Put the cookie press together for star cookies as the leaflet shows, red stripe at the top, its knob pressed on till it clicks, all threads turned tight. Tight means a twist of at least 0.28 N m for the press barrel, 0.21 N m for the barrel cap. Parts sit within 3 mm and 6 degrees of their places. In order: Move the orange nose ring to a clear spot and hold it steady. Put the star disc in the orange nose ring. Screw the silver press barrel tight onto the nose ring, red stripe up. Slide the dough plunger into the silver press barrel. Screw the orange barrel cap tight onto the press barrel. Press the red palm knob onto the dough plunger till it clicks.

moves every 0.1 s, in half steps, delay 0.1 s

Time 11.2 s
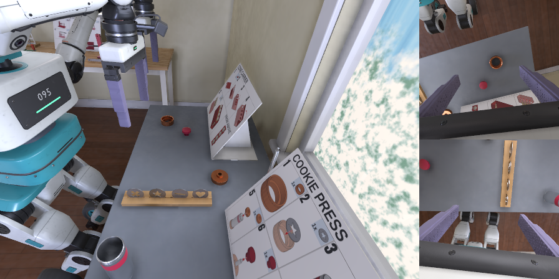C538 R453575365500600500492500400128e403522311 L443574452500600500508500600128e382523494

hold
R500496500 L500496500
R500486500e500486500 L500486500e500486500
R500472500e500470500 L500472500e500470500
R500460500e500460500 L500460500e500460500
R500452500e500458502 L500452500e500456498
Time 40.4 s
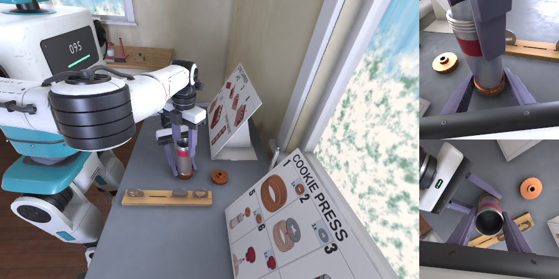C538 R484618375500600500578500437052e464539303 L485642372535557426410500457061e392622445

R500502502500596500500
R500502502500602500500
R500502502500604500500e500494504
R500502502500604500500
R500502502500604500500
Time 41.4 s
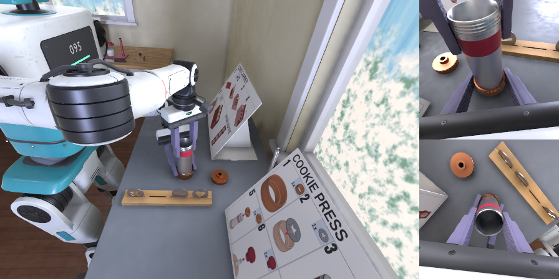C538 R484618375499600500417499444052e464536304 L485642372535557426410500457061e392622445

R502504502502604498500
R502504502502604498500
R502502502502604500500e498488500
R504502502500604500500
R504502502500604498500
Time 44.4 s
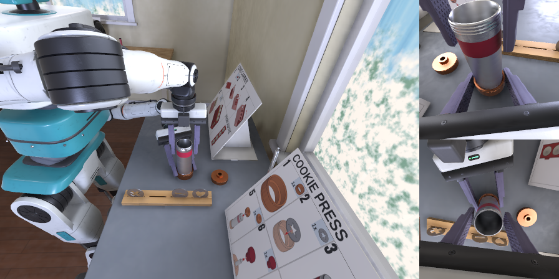C538 R484618375500600500600500509063e463527307 L485642372535557426410500457061e392622445

R500502500500446500500
R500502500500420500500
R500500500500402500500
R502500498500394500500
R502500500500392500500
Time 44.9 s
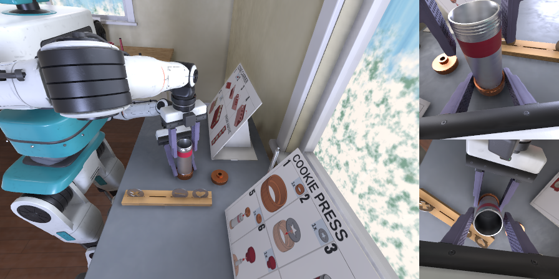C538 R484619375500600500579500561063e463530306 L485642372535557426410500457061e392622445

R500500500500392500500
R500500500500390500500
R500500500500390500500e500502498
R500500500500392500500
R500500502500392500500
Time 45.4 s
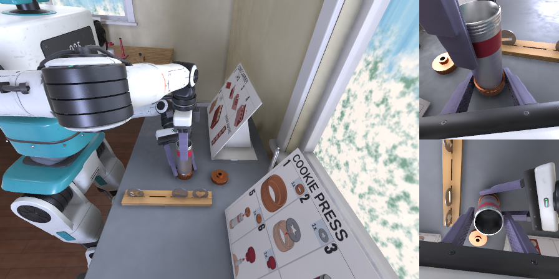C538 R484619375500600500488500599063e464532305 L485642372535557426410500457061e392622445

R500500500500392500500
R502500500500392500500
R500500502500392500500
R500500500500392500500
R500500500500390500500
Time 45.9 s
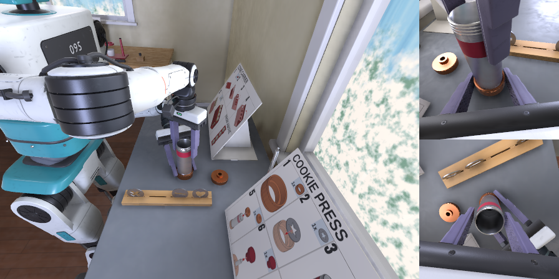C538 R484619375500600500409500541063e464535304 L485642372535557426410500457061e392623445

R500500500500390500500
R500500500500394500500e500500500
R500500500500406500500
R500500500500422500484
R498502500500452500500
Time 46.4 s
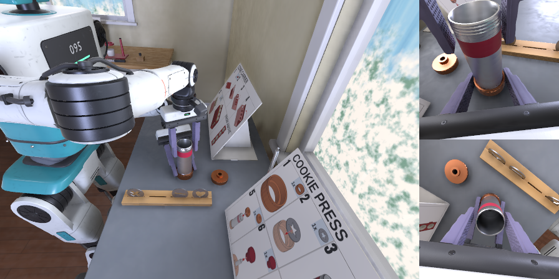C538 R484618375501600500416501446063e464536304 L485642372535557426410500457061e392623445

R500500500500482500500
hold
R502500500500500500500
hold
R502500500500500500492
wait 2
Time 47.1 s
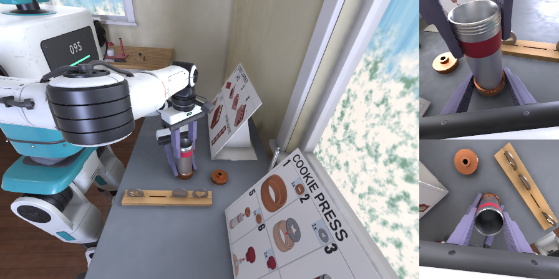C538 R484619375500600500430500429052e464537304 L485642372535557426410500457061e392623445

R500500500500528500500
R500500500500556500500
R502500500500578500500
R502500500500592500500
R500500500500598500500
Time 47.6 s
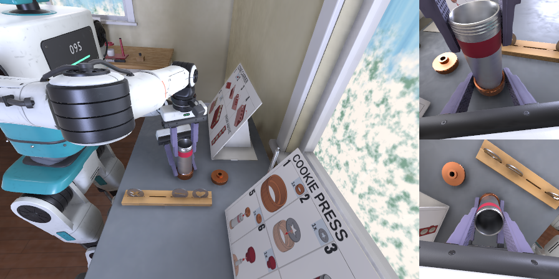C538 R484619375500600500405500467052e464537304 L485642372535557426410500457061e392623445

R500500500500598500500e500490506
R500500502500598500500
R500500502500598500500
R500500502502598500500
R500500502502598500500
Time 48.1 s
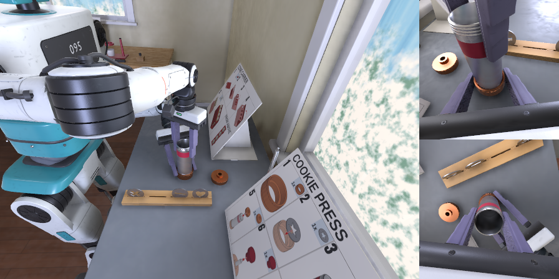C538 R484619375500600499418500557052e464535305 L485642372535557426410500457061e392622445

R500500502502598500500e498488500
R500500502502598500500
R500500502502598500500
R502500502502598500500
R502500502502598500500
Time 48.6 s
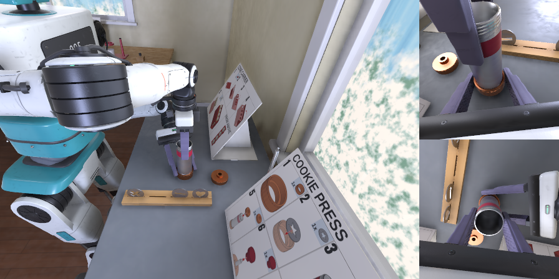C538 R484619375500600500506500600052e464532305 L485642372535557426410500457061e392623445

R500500502500598498500
R500500502500598498500
R500500502502598498500e498486504
R502500502502598500500
R502500502502596500500
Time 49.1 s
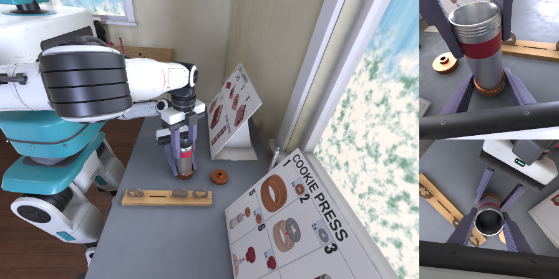C538 R484619375500600500584501555052e463530306 L485642372535557426410500457061e392623445

R502500502500584498500
R502500502500566498500
R502500502500538498500
hold
hold
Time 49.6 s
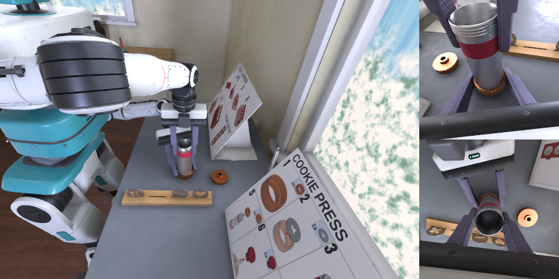C538 R484619375500600499600501508052e463528307 L485642372535557426410500457061e392623445

hold
R502500502502500498511
hold
hold
hold
hold
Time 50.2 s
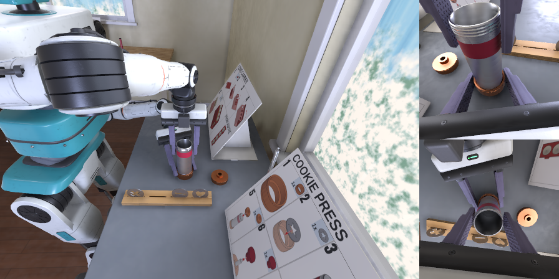C538 R484619375500600500600500507063e463528307 L485642372535557426410500457061e392623445

hold
R500500498500484500500
R500500498500456500500
R500500500498428500500
R500500500498406500500
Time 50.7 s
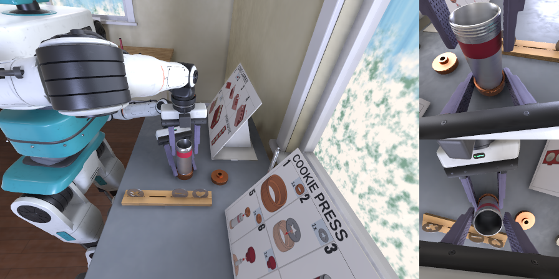C538 R484619375500600500595500530063e463529306 L485642372535557426410500457061e392623445

R500502500500396500500
R500500500500392500500e500504494
R500500500500392500500
R500500500500392500500
R500500498500392500500
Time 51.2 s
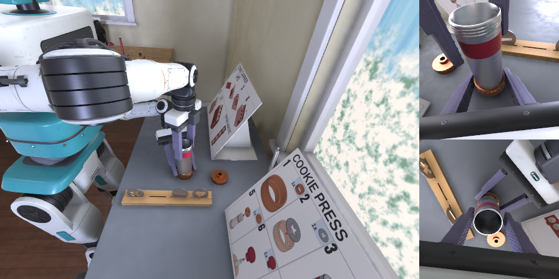C538 R484619375500600500536500593063e463531306 L485642372535557426410500457061e392623445

R500500500500392500500
R500502500500392500500
R500500500500392500500
R500500500500392500500
R500500500500392500500e500502498
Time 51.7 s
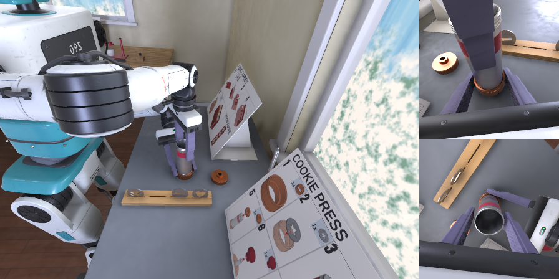C538 R484619375500600500439500579063e464535304 L485642372535557426410500457061e392623445

R500500500500392500500
R500500500500392500500
R500500500500392500500
R500500500500394500500
R500502500500394500500
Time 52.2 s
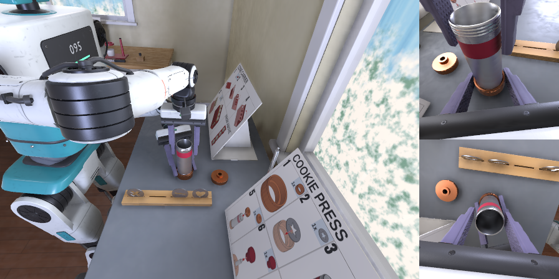C538 R484619375500600500401500488063e464536304 L485642372535557426410500457061e392622445

R500500500500392500500
R502500500498400500500e500498502
R500500500498416500500
R500500502500442500484
R500500500500474500500
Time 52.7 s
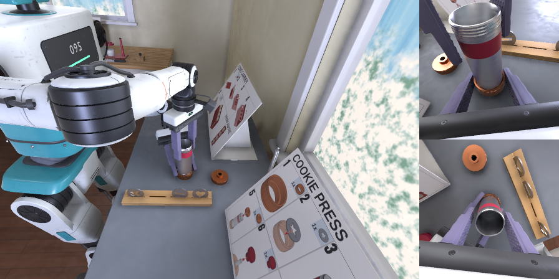C538 R484619375500600500451500413063e464538304 L485642372535557426410500457061e392623445

hold
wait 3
R500500502502500500492
hold
hold
R500500502500530500500
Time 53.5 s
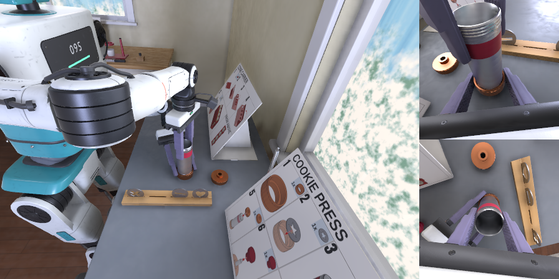C538 R484619375500600500461500408052e464538304 L485642372535557426410500457061e392623445

R500500502500562500500
R502500502502586500500
R502500502502600500500
R500500502502606500500
R500500502502608498500e498486498
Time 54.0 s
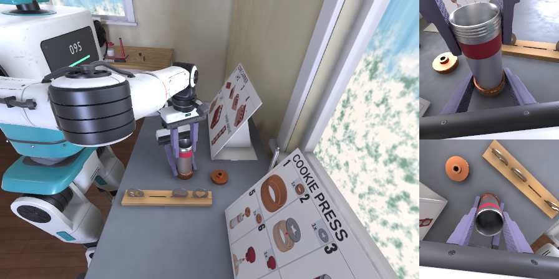C538 R484619375500600499411499455052e464537304 L485642372535557426410500457061e392623445

R500500502502608498500
R502500502502606500500
R502500502502606500500
R502500502500608498500
R502500502500608498500
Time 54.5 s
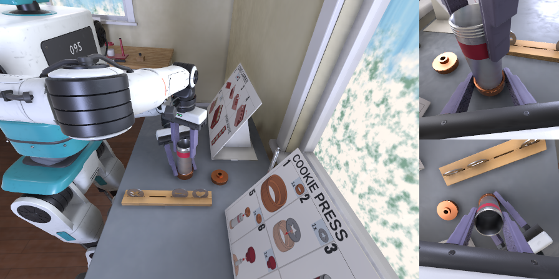C538 R484619375500600500415500552052e464535304 L485642372535557426410500457061e392623445

R502500502502608498500
R502500500502608498500e498486498
R502500502502608500500
R502500502500606500500
R502500502500604498500
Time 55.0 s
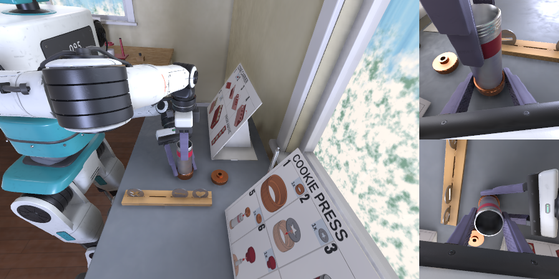C538 R484619375500600500510500599052e464533305 L485642372535557426410500457061e392622445

R502500500500588498500
R502500500500570500500
R502500500500556500500
R502500502500548498500
R502500502502538498500
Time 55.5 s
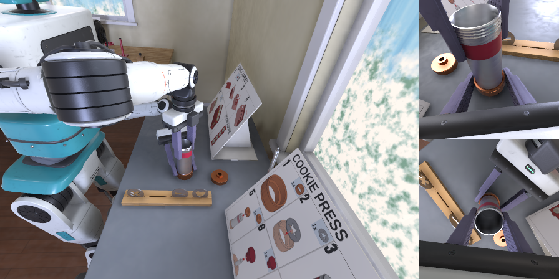C538 R484619375500600499563501578052e464532306 L485642372533557425409500459061e393622445

R502500502502530500500
R502500502502518500500
R502500504502510500500
hold
R502500502
R500500500500500500500
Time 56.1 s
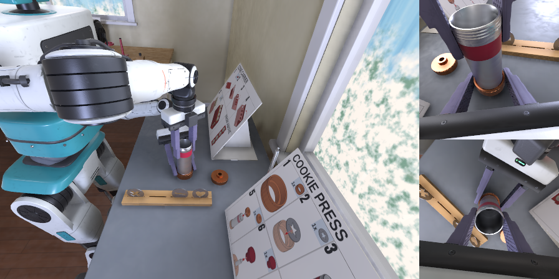C538 R484619375500600499574501568052e464531306 L485642372533557425409500459061e393622446

hold
hold
hold
R500500500500502500514
hold
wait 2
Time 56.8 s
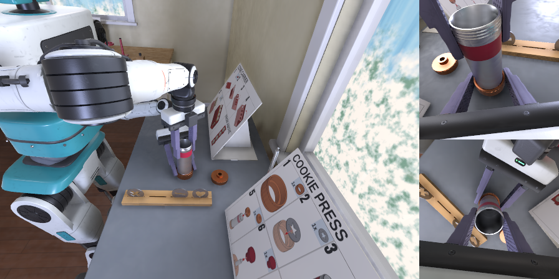C538 R484619375500600499573501569052e464531306 L485642372535557425409500458061e392622445

hold
hold
hold
hold
R500468500502506500500
R506436502502504498500
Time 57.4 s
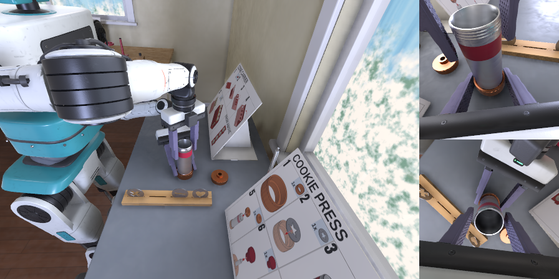C538 R484617375500600499575500567066e463530305 L485642372535558426410500457061e392622445

R530424496499492492500
R557430490497480488476
R583442488497474484500
R597456486495472480500
R605466483495472478500
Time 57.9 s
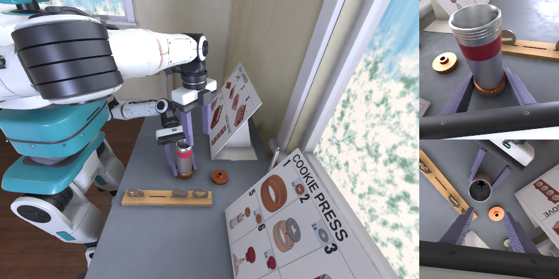C538 R501599372512599498561494579066e461523305 L485642372535557426410500457061e392622445

R609470485493470478500
R609472485491470479500
R609474485490472477500
R611476483490472477500
R611478483489472479500
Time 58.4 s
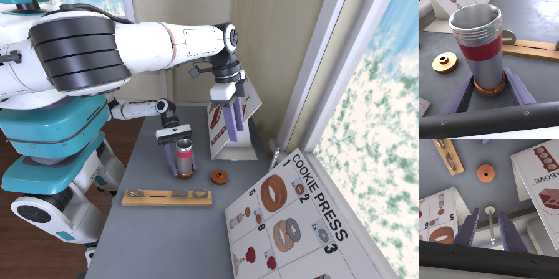C538 R531591367532595496536492593042e463524311 L485642372535557426410500457061e392622445

R611482483487472479500
R609488485487474479500
R593502486487476479500
R573516489489480483500
R542514495493490488500
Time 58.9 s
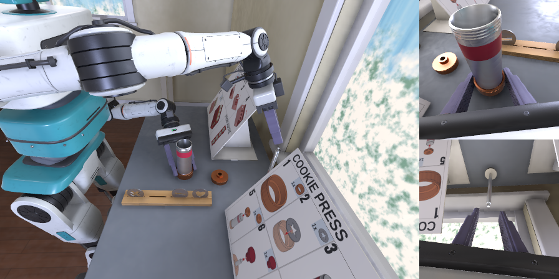C538 R557590363548588495512499599042e465529321 L485642372535557426410500457061e392622445

R514506499
hold
hold
R502528500500500500484
R502554500
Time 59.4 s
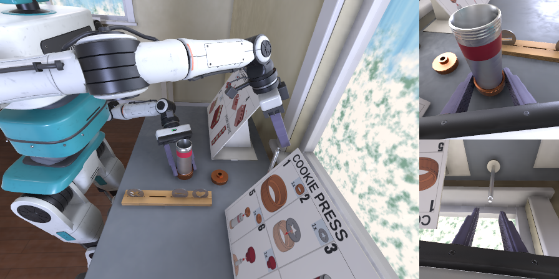C538 R559591363550586494511500599042e465530321 L485642372535557426410500457061e392622445

R500566500
R500562500
R500550500
R500536502
R500518500
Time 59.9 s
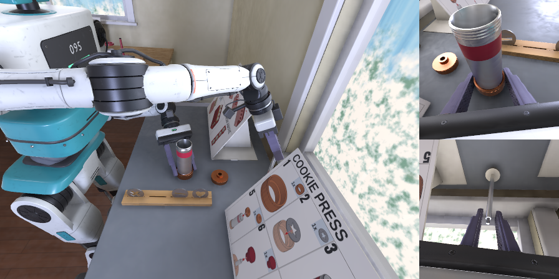C538 R559607363550587494511500599026e466537321 L485642372535557426410500457061e392622445

hold
hold
R500500500500498500474
hold
hold
hold
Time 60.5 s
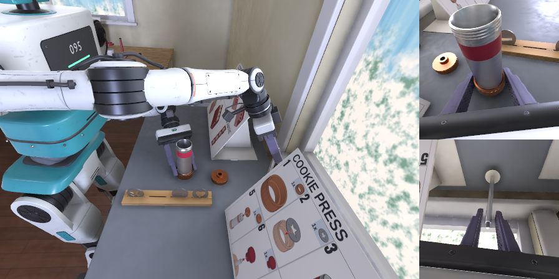C538 R559608363550586494511500599018e466539321 L485642372535557426410500457061e392622445

hold
hold
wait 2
R490478503498488506500
R474454506495472510500
R454442507493458514500
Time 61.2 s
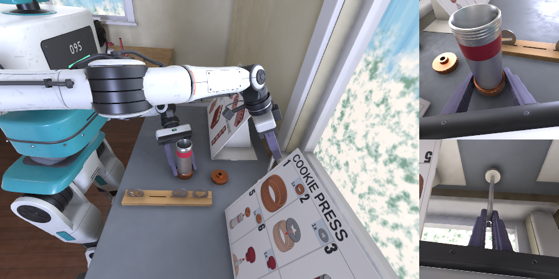C538 R557605363548588497504502600011e466538320 L485642372535557426410500457061e392622445

R439444512491448519500e489458459
R431446515491442519500e487462459
R427448515493442516500e487470459
R425450513497440516500e487476459
R425450513499440514500
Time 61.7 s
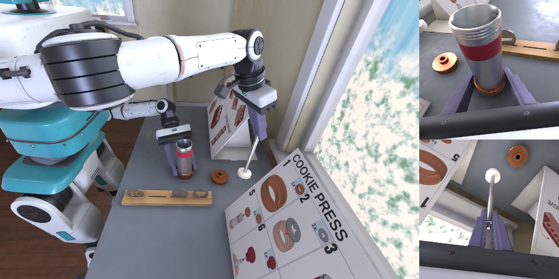C538 R539590367533594510454506589011e463528309 L485642372535557426410500457061e392622445

R423452515501440512500
R421454515503440510500
R421454513505440510500
R421454513507438508500
R421454515508438505500
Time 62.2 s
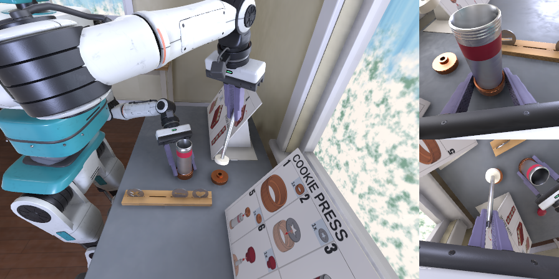C538 R516575371512596527410498544011e459523297 L485642372535557426410500457061e392622445

R419456515510440505500
R417460515512440503500
R415466514514440501500
R413476514518442501500
R415488516520444501500
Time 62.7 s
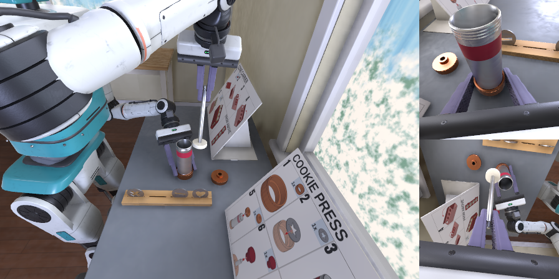C538 R493565375492591540401496489011e457526289 L485642372535557426410500457061e392622445

R435514512518450499500
R458534507516458499500
R480526503510476501500
hold
hold
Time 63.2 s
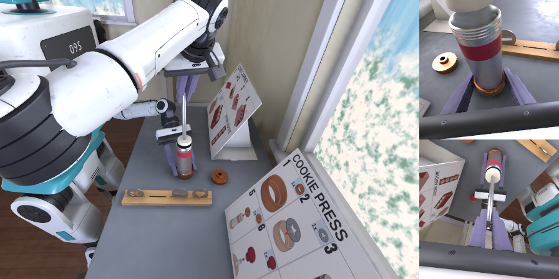C538 R483570377480586546409500460011e457534286 L485642372535558426410500457061e392622445

R500506502
R500514504e498502496
R500520504502500500500e498506494
R500522502e498506494
R500536500e500514496
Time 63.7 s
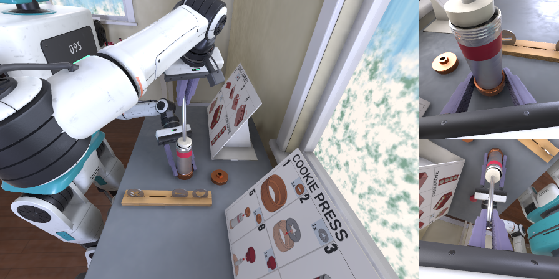C538 R483573377480586547408500460011e456534286 L485642372535557426410500457061e392622445

R502554500
R502578500
R500594500
R500596500
R500584502
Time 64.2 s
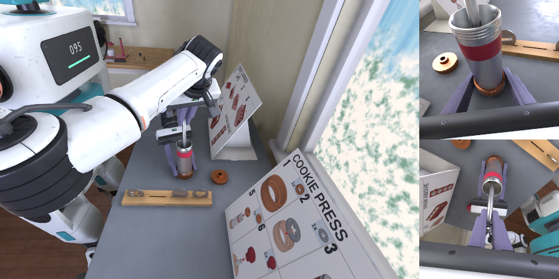C538 R483592377480586547408500460011e456542283 L485642372535557426410500457061e392623445

R500560502
R500536502
R500518500
R500510500
hold
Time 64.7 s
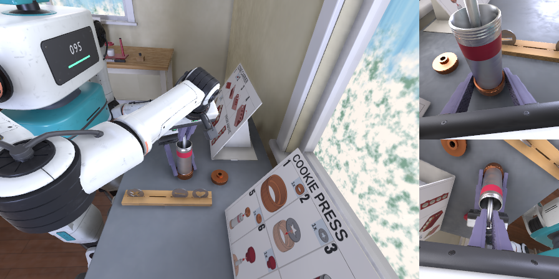C538 R483605377480586546408500460011e456550283 L485642372535557426410500457061e392623445

hold
R500502502500500500515
hold
hold
hold
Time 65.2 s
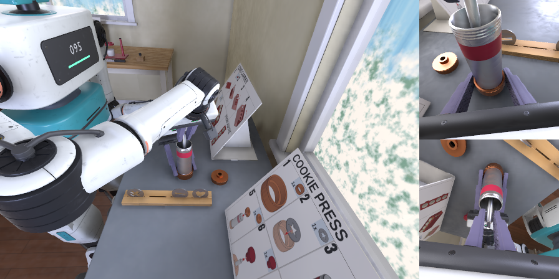C538 R483605377480587546408500460026e456550283 L485642372535558426410500457061e392623445

hold
hold
R502468500500500500540
R504438496500498498540
R515438477497486490540
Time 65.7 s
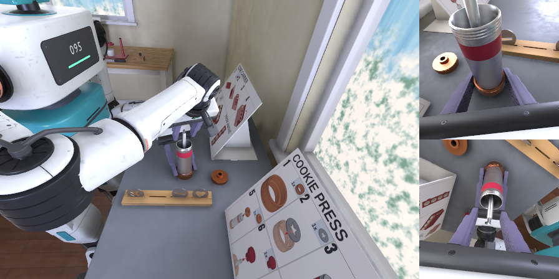C538 R483600377480586546409501460058e456549283 L485642372535558426410500457061e392623445

R529460456493474482522
R542506439488464477500
R550548431484456473500e500498500
R558574440482454473500e507508510
R566580462482452475500e516514531
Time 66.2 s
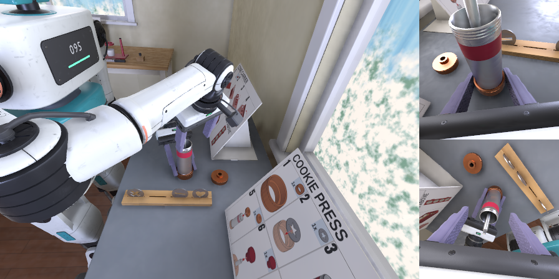C538 R493600363486594532427512433088e456544283 L485642372535558426410500457061e392623445

R566582496482450477500
R568578526480450477500
R565576544479450479500
R557576550479452481500
R543572539481458483500
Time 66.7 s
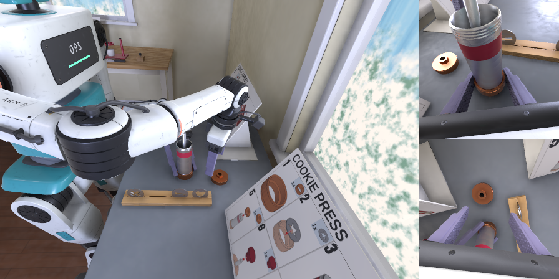C538 R511622366494599510468508406088e463549301 L485642372535558426410500457061e392622445

R530564526485464487500
R517540513491478493500
hold
hold
hold
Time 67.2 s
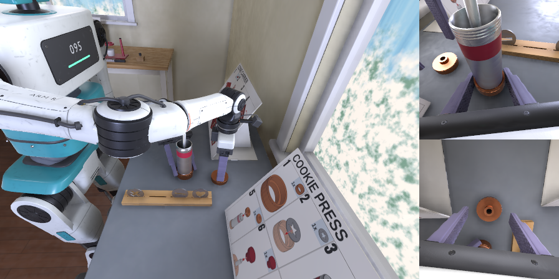C538 R516633370500600500490500401088e466553316 L485642372535558426410500457061e392622445

R500518502500502498488
R500536502
R498542500500500500500
R500540500
R500532500
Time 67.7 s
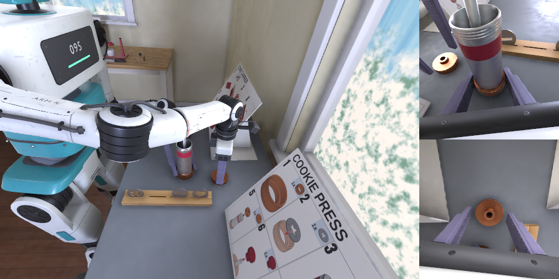C538 R516640370500600500489500401076e465556317 L485642372535558426410500457061e392622445

R500524500
R500512500
hold
hold
R500500500500500500481
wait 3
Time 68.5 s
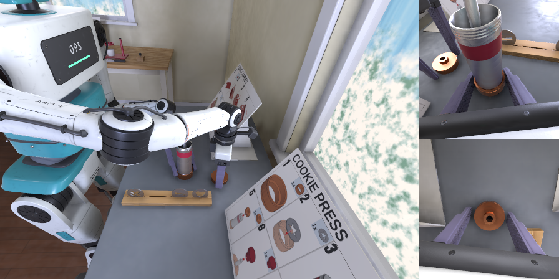C538 R516644371500600500489500401076e465559318 L485642372535557426410500457061e392622445

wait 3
R500500500500500500493
hold
hold
R500468500500490500500
R498434500500478500500
